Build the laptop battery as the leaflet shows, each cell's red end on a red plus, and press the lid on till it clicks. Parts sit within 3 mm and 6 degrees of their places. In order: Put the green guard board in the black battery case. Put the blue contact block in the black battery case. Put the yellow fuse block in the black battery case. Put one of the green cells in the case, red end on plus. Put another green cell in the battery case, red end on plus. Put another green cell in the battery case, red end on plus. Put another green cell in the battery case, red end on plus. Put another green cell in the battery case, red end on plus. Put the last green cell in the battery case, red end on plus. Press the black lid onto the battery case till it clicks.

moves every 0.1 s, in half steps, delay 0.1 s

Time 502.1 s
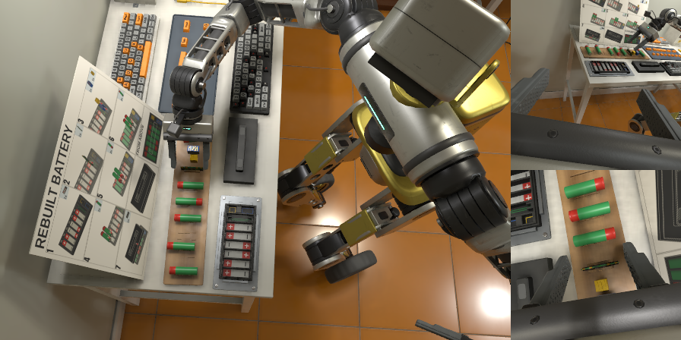C569 R473751346499582443400500501066e506715441 L578706242413529539540496592110e655722278

R501526506
R501526503
R500524500
R500520500
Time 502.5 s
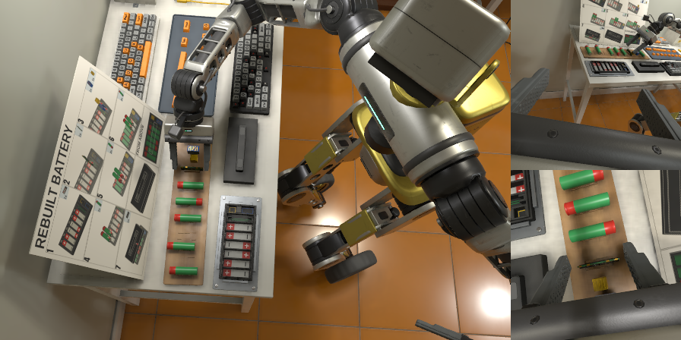C569 R473756347499582443400500501066e508716442 L578706242413529539540496592110e655722278

R500512500
hold
R501500498500498500500
R501500498500498500482
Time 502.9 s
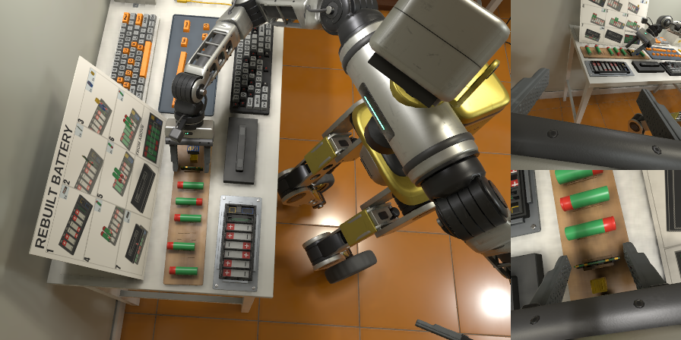C569 R473759347499582443400500501066e509717441 L578706242413529539540496592110e655722278

R500500500
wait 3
R500500500500500500490
hold
hold
R500484500
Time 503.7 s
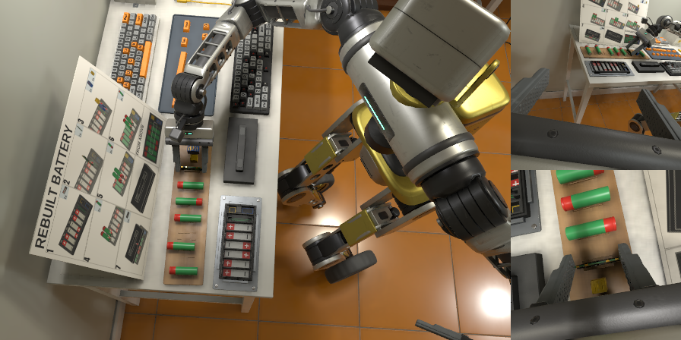C569 R473759347499582443400500500055e508717441 L578706242413529539540496592110e655722278

R500468500
R502454497
R508450491
R524458475500502500500
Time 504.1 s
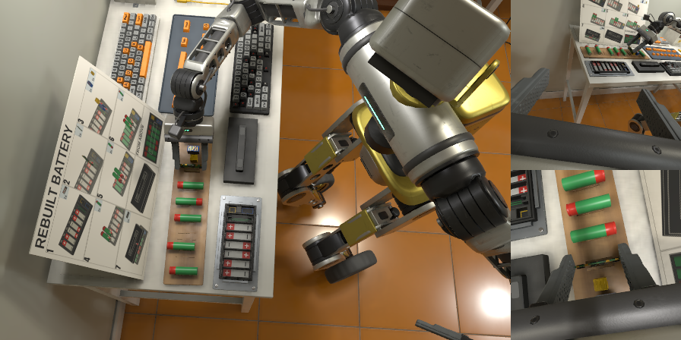C569 R473753346500582443400500500055e507715441 L578706242413529539540496592110e655722278

R541474458
R562486438
R574492422500502500500
R582494415
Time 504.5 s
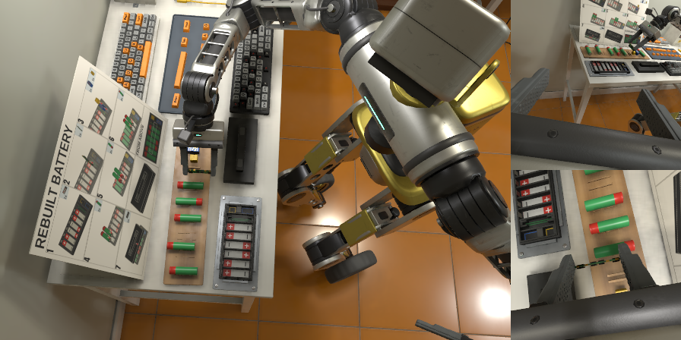C569 R479747340499582443400500502055e505717436 L578706242413529539540496592110e655722278

R581496417498502499500
R572498426498502499500
R562504438500502500500
R544520457500502500500
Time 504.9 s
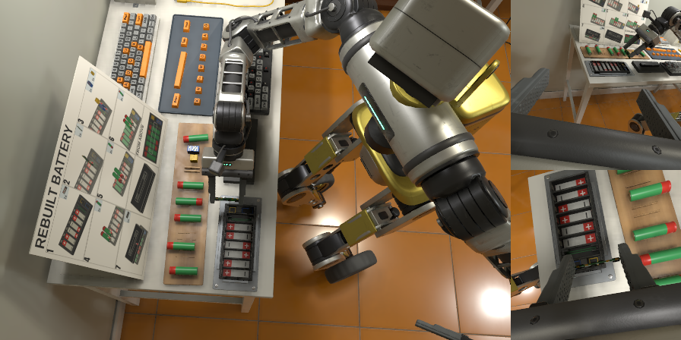C569 R498746321498582442400500503055e503725420 L578706242413529539540496592110e655722278

R524536475
R511538491
R504530498500500500500
R500518500
